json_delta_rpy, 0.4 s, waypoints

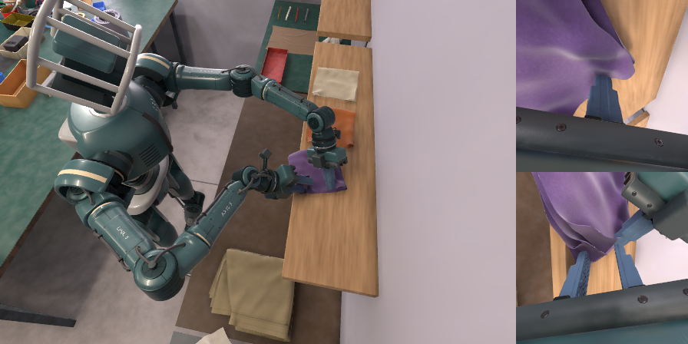R 597 -55 1182, 78 34 -53, 48 22 85, 33. L 675 -33 1170, 32 -50 -80, 69 -45 56, 0. Base. Camera 526 -489 1929, -9 52 -85, 99 17 0

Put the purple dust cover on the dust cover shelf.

{"right": {"position": {"x": -23.6, "y": -3.1, "z": 2.7}, "rotation": {"roll": 0.2, "pitch": 0.4, "yaw": 0.0}}, "left": {"position": {"x": 0.9, "y": 0.3, "z": -1.8}, "rotation": {"roll": 0.1, "pitch": 0.1, "yaw": 0.0}}}
